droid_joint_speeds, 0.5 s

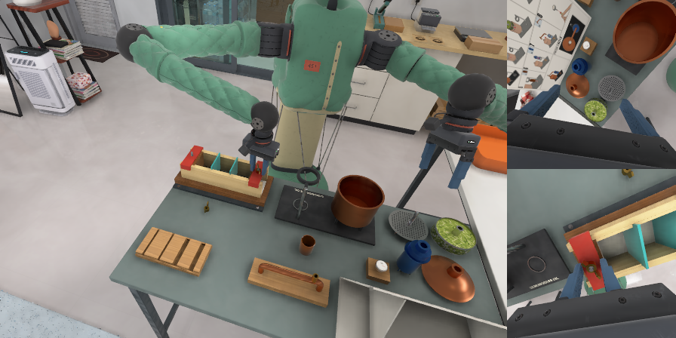R joints 103 55 -108 124 -89 79 89, 632 -225 877, 0 0 -100, -36 -93 0, 32. L joints 77 51 -59 116 -106 101 -27, 756 248 1043, 34 -2 -94, -94 -11 -34, 110. Torso joints 566. Base. Camera 1319 -223 1525, -73 -2 -69, -8 99 6

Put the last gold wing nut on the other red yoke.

[0.06, 0.01, 0.02, 0.00, 0.07, 0.04, -0.02, 0.62, 0.00, 0.00, 0.00, 0.00, 0.00, 0.00, 0.00, 0.00, -0.003, 0.000, 0.000, 0.000]
